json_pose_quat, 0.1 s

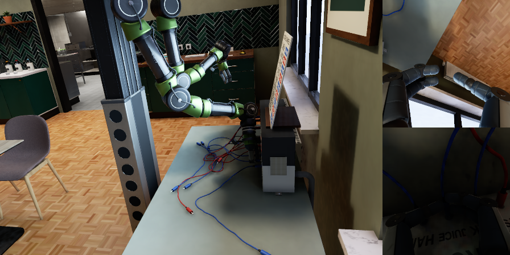R 486 -48 31, 14 9 -99, 8 99 10, 4, tips 0 -12 125, 12 6 130, -12 12 130. L 316 540 273, 15 5 -99, -46 89 -2, 24, tips 0 21 130, 12 -20 130, -12 -20 130. Base. Camera 511 -1214 679, -24 90 -36, 97 21 -11
{"right": {"position": [0.486, -0.048, 0.031], "rotation": [0.068, 0.046, 0.996, 0.047], "gripper": 0.004, "thumb": [0.000, -0.012, 0.125], "index": [0.012, 0.006, 0.130], "middle": [-0.012, 0.012, 0.130]}, "left": {"position": [0.316, 0.540, 0.273], "rotation": [0.078, -0.239, 0.968, 0.008], "gripper": 0.024, "thumb": [0.000, 0.021, 0.130], "index": [0.012, -0.020, 0.130], "middle": [-0.012, -0.020, 0.130]}, "base": [0.000, 0.000, 0.000]}

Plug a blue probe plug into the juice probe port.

{"right": {"position": [0.499, -0.046, 0.033], "rotation": [0.070, 0.046, 0.995, 0.047], "gripper": 0.000, "thumb": [0.000, 0.000, 0.118], "index": [0.012, -0.007, 0.122], "middle": [-0.012, 0.000, 0.123]}, "left": {"index": [0.012, -0.019, 0.130]}}
